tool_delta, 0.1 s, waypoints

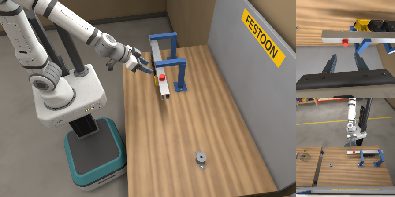R -42 618 676, 67 71 20, -28 0 96, 50. Base. Camera 1714, -5 78 62, 100 6 0

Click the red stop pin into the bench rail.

done
